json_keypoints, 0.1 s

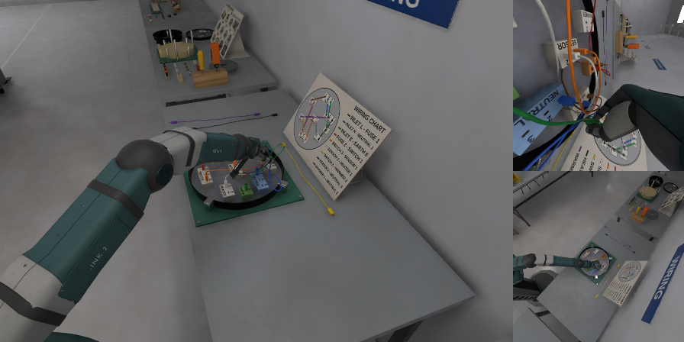R 786 -381 103, 22 -68 -70, 96 30 1, 1, tips 17 34 125, 16 57 125, 7 45 63. Base. Camera -69 -353 766, 76 2 -65, 2 -100 0
{"arm": {"points": [760.3, -299.2, 186.6, 776.2, -384.4, 102.9, 796.4, -378.1, 103.0], "thumb": [17.2, 34.5, 124.7], "index": [16.0, 56.5, 124.5], "middle": [6.5, 44.6, 63.3]}, "base": [0.0, 0.0, 0.000]}

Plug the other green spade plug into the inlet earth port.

{"arm": {"points": [768.4, -298.9, 165.0, 785.9, -384.1, 81.8, 805.0, -378.1, 82.0], "thumb": [18.2, 50.5, 118.7], "index": [19.0, 41.5, 118.5], "middle": [6.4, 44.6, 63.6]}, "base": [0.0, 0.0, -0.001]}
